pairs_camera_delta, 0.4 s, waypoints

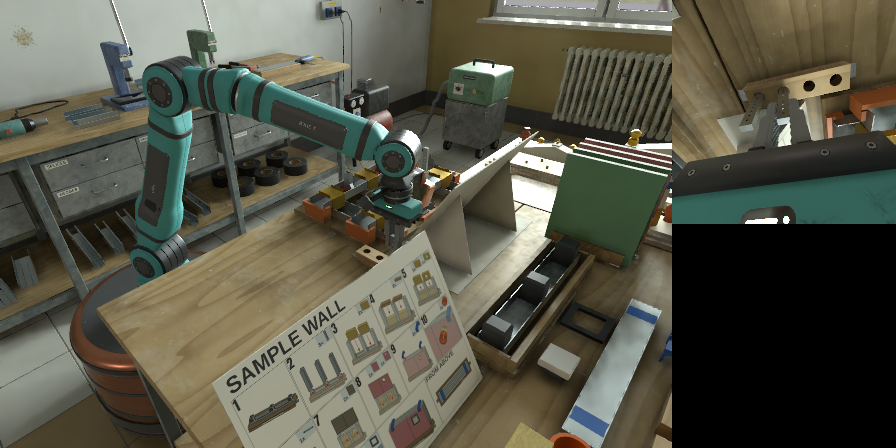R 137 43 985, 3 85 53, -71 -35 61, 14. Base. Camera 664, -4 -84 -53

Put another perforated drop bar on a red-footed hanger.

position x=-1 y=-10 z=-7 rotation rx=+0.0 ry=+0.2 rz=-0.4 grip=-14
